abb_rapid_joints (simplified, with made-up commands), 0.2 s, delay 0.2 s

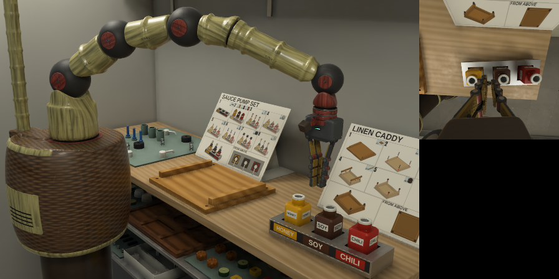R joints 76 55 14 44 0 67 -64, 228 -781 188, 0 1 -100, -21 -98 -1, 9. Torso joints 342. Base. Camera -969 -1260 664, 78 56 -28, 58 -82 0
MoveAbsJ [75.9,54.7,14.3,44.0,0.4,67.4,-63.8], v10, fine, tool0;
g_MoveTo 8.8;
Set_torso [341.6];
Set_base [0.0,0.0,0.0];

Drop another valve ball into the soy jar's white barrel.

MoveAbsJ [77.9,67.4,7.5,31.7,0.2,73.3,-65.6], v300, fine, tool0;
g_MoveTo 6.5;
Set_base [0.0,0.1,0.0];
